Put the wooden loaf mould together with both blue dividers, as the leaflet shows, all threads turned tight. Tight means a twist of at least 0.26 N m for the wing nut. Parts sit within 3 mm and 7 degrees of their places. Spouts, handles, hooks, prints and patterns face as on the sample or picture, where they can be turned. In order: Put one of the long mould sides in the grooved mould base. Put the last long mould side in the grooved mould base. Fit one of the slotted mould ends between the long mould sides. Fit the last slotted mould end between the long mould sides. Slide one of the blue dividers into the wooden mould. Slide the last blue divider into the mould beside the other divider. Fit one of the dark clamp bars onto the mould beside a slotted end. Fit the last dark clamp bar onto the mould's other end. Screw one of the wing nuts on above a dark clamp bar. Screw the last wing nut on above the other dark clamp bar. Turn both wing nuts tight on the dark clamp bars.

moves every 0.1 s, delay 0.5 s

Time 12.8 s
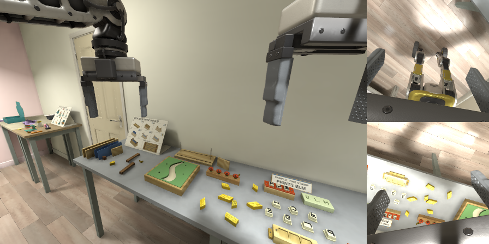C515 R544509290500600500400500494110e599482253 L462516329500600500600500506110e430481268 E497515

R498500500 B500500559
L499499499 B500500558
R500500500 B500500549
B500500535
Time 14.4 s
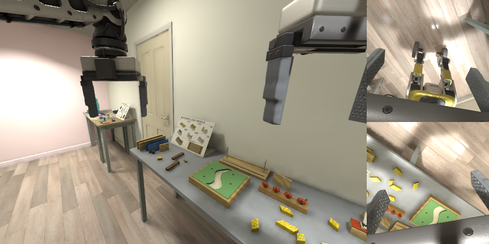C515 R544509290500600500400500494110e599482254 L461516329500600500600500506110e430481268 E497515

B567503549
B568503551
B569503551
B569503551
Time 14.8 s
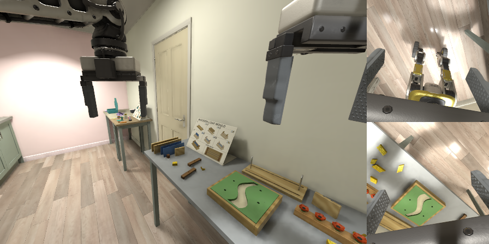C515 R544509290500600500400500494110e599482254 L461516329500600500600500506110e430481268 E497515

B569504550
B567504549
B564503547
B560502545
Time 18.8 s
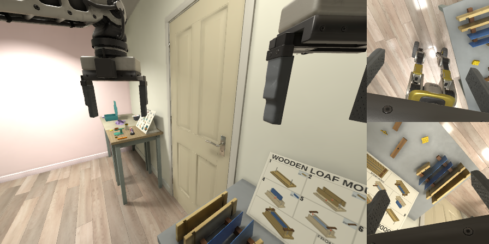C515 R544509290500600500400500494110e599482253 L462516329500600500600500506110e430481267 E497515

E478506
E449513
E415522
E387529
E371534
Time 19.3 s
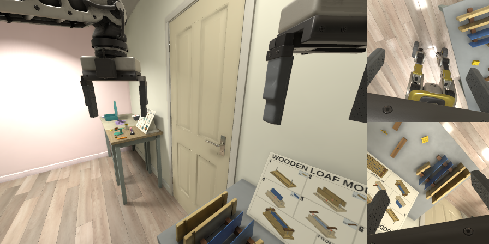C515 R544509290500600500400500494110e599482253 L461516329500600500600500506110e430481268 E497515

E370534
E384530
E411523
E446514
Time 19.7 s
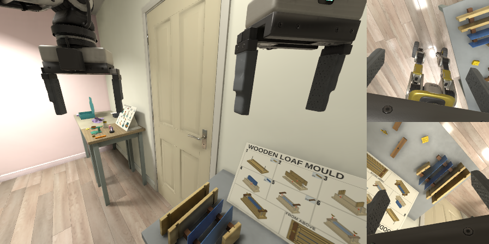C520 R522507300500600500407500464110e586481282 L432514312500600500593500536110e421479244 E479519

hold
hold
hold
hold
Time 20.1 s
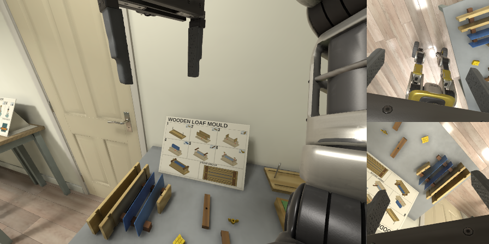C527 R486504302500600500434500425110e551478315 L400511271500600500566500575110e421476205 E452527

hold
hold
hold
R500505500e500505500 L500505500e500505500
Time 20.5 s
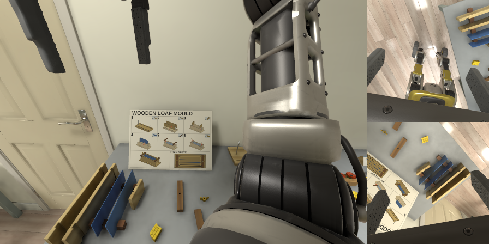C529 R476503299500600500445500417110e538477321 L395510257500600500555500583110e425476195 E444529

R500513500e500513500 L500513500e500513500
R500520500e500520501 L500521500e499519499
R500524500e501522502 L500524500e499521498
R500525500e501522501 L500524500e499521498
R500522500e500521500 L500521500e500521500
R500515500e499519498 L500515500e502520503
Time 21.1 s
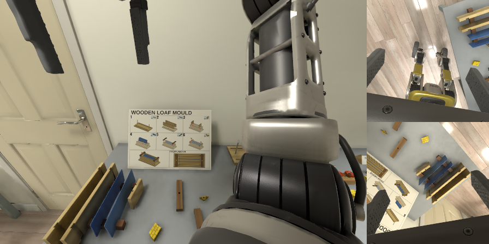C529 R476503299500600500445500417110e538476321 L395510257500600500555500583110e425475195 E444529

Re499510497 Le502512503
hold
L500500500
hold
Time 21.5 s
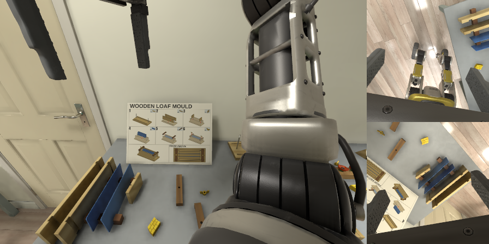C529 R476504299500600500444500417110e539476322 L395511257500600500555500583110e425475194 E444529

hold
R497505502500502500500 L499504495501499500500
R493511503500506500500e494505507 L498508490503499501500e493502480
R487520506500511500500e490508511 L496515481505498502500e486507464
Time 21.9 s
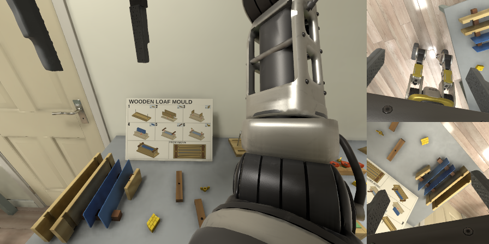C529 R476503299500600500445500417110e538477321 L395510257500600500555500583110e425476195 E444529

R481528509500514500500e490507509 L494522473507497502500e482512450
R478533510500517500500e490504506 L493528467509496502500e481520442
R477534510500518500500e488504506 L493530463510495502500e483528439
R477535510500518500500e483510510 L493531462510495502500e485536440
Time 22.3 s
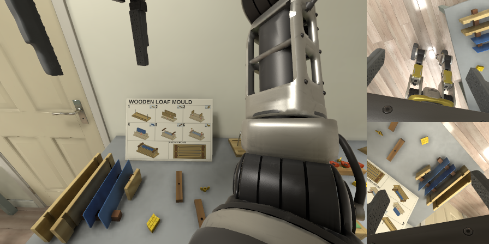C529 R474506300500600500439500421110e537477322 L394512254499600503554498584110e424476191 E444529

R477535511500519500500e482511510 L492531462510495502500e492539442
R477535511500519501500e483507506 L492531463510496502500e497544446
R477535511500518501500e483504503 L494530463510496502500e500548450
R477535511500518500500 L494526468508496501500
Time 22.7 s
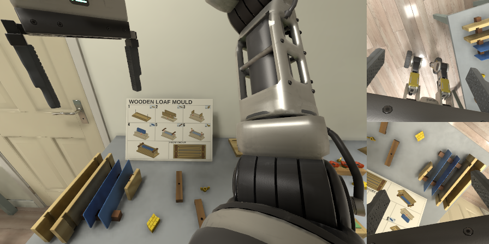C529 R465519304500600500423500436110e532480325 L392523241495599515550490586110e416485166 E444529

R477535511500518500500 L495522476505497500500
R477535511500518500500e478511505 L497516487
R477535511501519501500e477515507 L499510494
R477535512501519501500e477514504 L500505498
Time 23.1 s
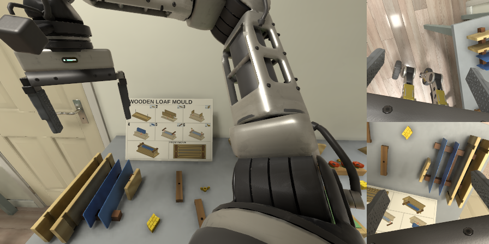C529 R454537310500600500407500464110e524484329 L388538223489594531544476587110e414504142 E444529

R477535511500518500500e476517505
R477534511500518500500e476520506
R477535511500518501500
R476535511500518501500e477521502
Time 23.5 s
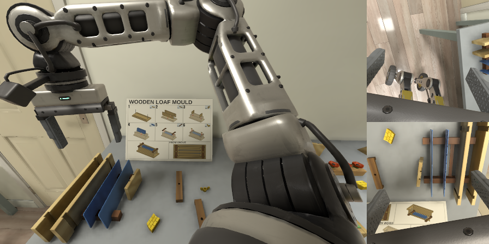C529 R444550314500600500401500489110e514488331 L387544217489593534542473587110e416514134 E444529

R477534511500518500500e476524502
R478533510500518500500e477522500
R480530509501516501500
R486522507501511501500
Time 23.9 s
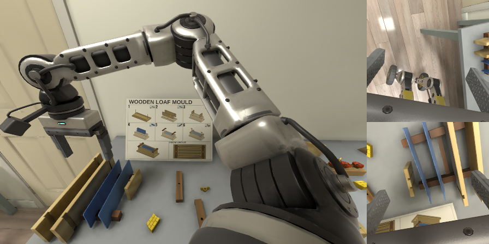C529 R434566318500600500401500517110e503496332 L387544217489593534542474587110e416514133 E444529

R491513504500510501500
R496506502500520500500e497509502
R499502500500533500500
R500500501500541500500
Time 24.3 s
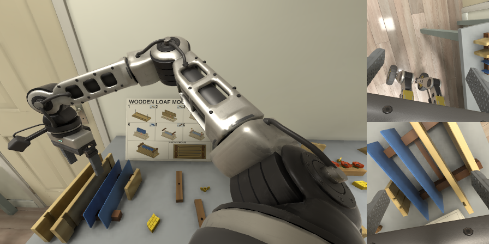C529 R424582323500600500410500545110e493506332 L387544217489594534542474587110e416514134 E444529

R500499500500544500500e500500500
R500499500500545500500
R500500500500546500500
R500500499501546500500e500501500
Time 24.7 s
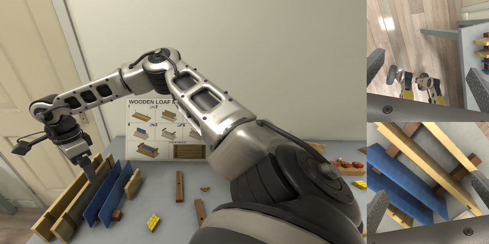C529 R422585324500600500428500569110e491509332 L387544217489594534542474587110e416514134 E444529

R500500500501546500500
R500501501500546500500
R500500500500546500500e501501501
R500499500500546500500
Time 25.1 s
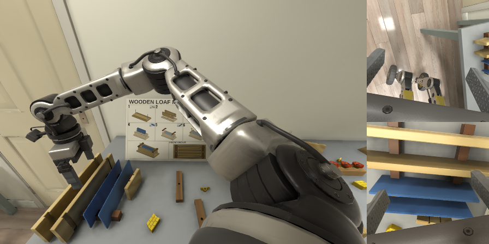C529 R422584324500600500488500599110e490508331 L387544217489594534542474587110e416514133 E444529

R500500500500546500500
R500500500500546500500e501501501
R500500500500545500500
R500500500500540500500
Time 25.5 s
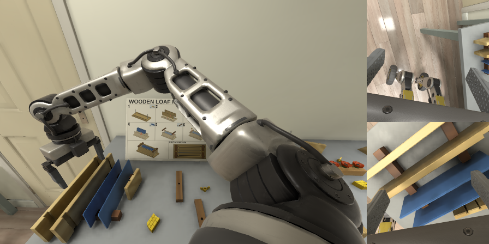C529 R422584324500600500562500578110e490509332 L387544217489593534542474587110e416514134 E444529

R500500499500533500500e500500500
R500502500500519500500
R500504501500506500460e501507504
R500505500500501500460e500507503
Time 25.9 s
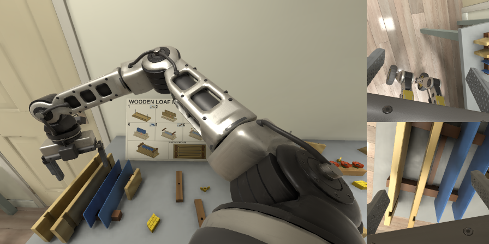C529 R422584324500600500598500521110e490509331 L387544217489594534542474587110e416514133 E444529

R500505500500500500460e500504501
R500502500500499500462
hold
R500500500500500500500
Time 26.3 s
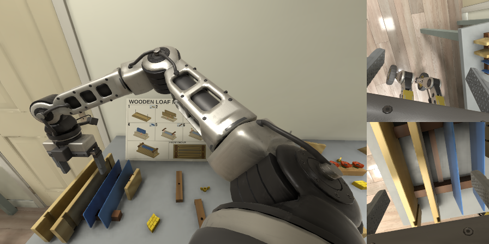C529 R422585324500600500600500497089e491510332 L387544217489594534542474587110e416514134 E444529

hold
hold
hold
R500504500500500500485
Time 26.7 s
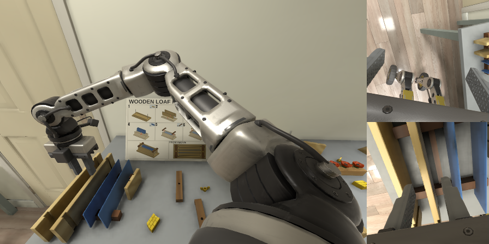C529 R422586324500600500600500497035e490510332 L387544217489594534542474587110e416514134 E444529

R499510500
R497518500
R497525501
R498528501
R499526500
R500521500
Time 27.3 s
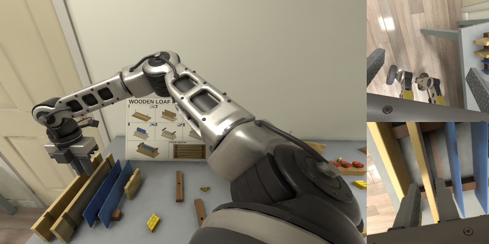C529 R421589324500600500600500497020e490511332 L387544217489594534542474587110e416514134 E444529

R500515500
R500511500
R500508500
R500505500
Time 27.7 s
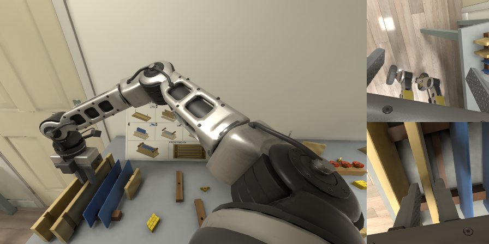C529 R421601324500600500600500497020e487517332 L387544217489594534542474587110e416514134 E444529

hold
hold
R500499500500500500479
hold
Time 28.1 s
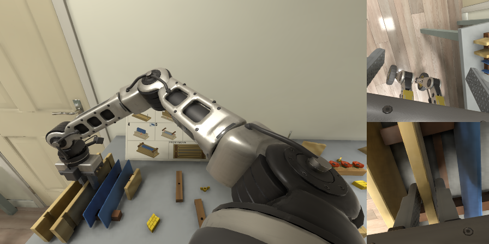C529 R421605324500600500600500497020e486520332 L387544217489594534542474587110e416514134 E444529

R500500500
hold
hold
hold
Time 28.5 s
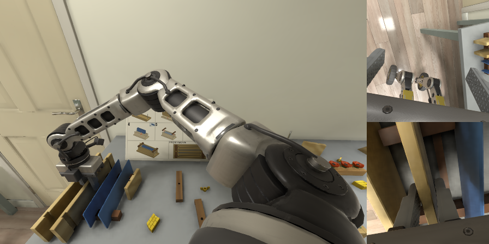C529 R421605324500600500600500497011e486521332 L387544217489594534542474587110e416514134 E444529

R500493500
R500485500
R500471500
R501460500
R505453500
R511454502500498500500
R524465504500494500500
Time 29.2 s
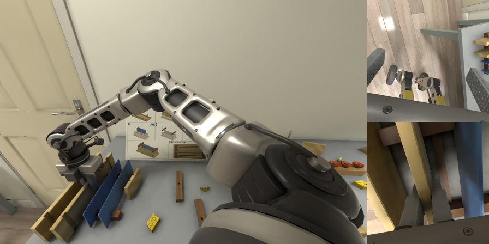C529 R421603324500600500600500497011e487519332 L387544217489594534542474587110e416514134 E444529

R537478507500491500500
R547490509500489500500
R551498510500487499500e548496516
R553501509500487499500e551505516
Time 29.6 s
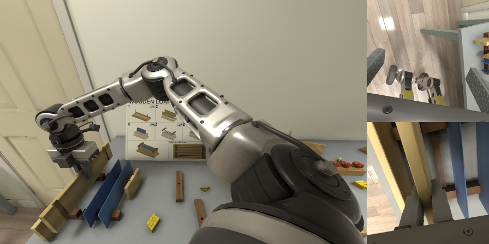C529 R422586324500600500600500498011e493510333 L387544217489594534542474587110e416514134 E444529

R553501509500487499500e554514515
R553501510500487500500
R553501510500487500500e558523507
R554501510500488499500e556527502
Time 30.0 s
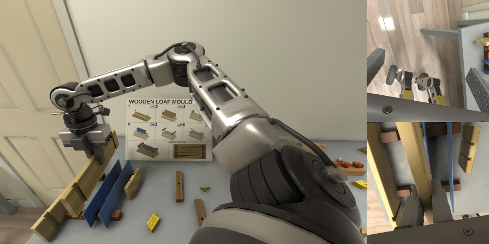C529 R442578328500600500599500515011e512506340 L387544217489594534542474587110e416514134 E444529

R554501510500488499500e556530496
R553500510500487499500
R553500510500487499500
R554501510500487499500
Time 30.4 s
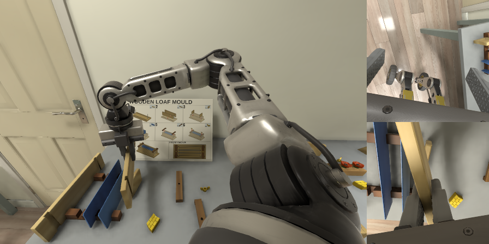C529 R463578332499600500595501532011e537513346 L387544217489594534542474587110e416514134 E444529

R554501511500487499500
R553501511500487499500
R553501510500487499500e538530465
R554501510500487499500e535517462
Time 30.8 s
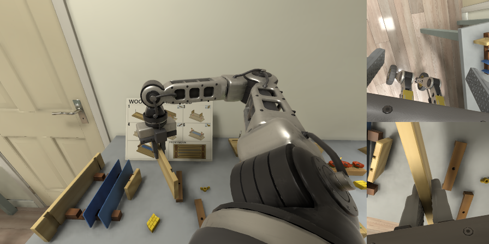C529 R487578337499600500587501550011e562528342 L387544217489593534542474587110e416514134 E444529

R555501510500488499500e534507459
R554500511500488499500e531500459
R554500511500487499500e528492459
R554501511500487499500e525483459
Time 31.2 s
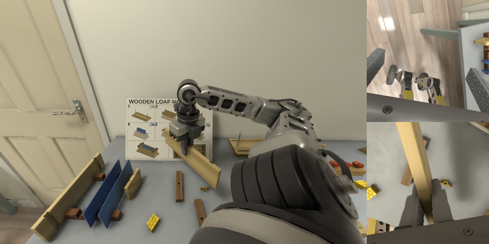C529 R510579341499600500575501566011e581546328 L387544217489594534542474587110e416514134 E444529

R554501512500487499500e520477462
R553501514500487500500e516473465
R551503516500487500500e511472473
R550504518500487499500
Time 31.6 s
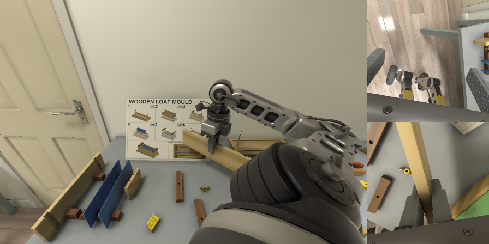C529 R537579346499600500559500581011e595547310 L387544217489594534542474587110e416514134 E444529

R549505521501487499500
R548507524501487500500
R547509526500487500500
R544509529500487499500e497502515
